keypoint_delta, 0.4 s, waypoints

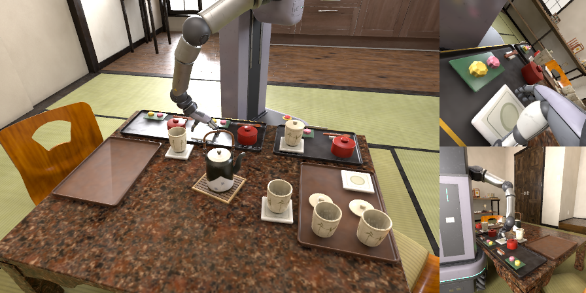R -81 650 1013, 0 100 0, 97 0 -24, 81, tips 13 -19 99, 18 97 99, 4 97 101, -10 98 98. Base. Camera 996, -2 58 81, 100 3 0

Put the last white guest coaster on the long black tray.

R538451469504500513496500488t500500500i500500500m500500500r500500500 B500500500
